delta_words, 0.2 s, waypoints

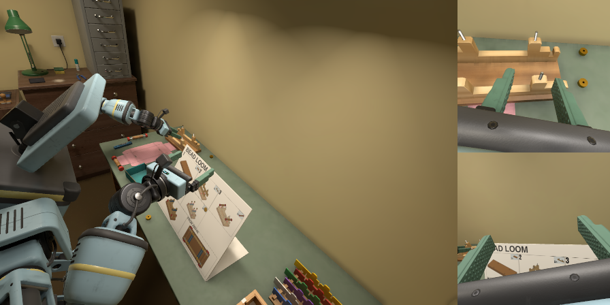R -59 386 513, 54 7 84, 84 3 -55, 110. L -229 647 1129, 68 60 42, 48 7 -88, 50. Base. Camera 770, 6 55 83, 99 -11 0

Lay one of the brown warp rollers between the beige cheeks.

R down 1 tipaway 0 L left 47 down 6 near 23 tipnear 1 cw 12 tipleft 6 B500500500
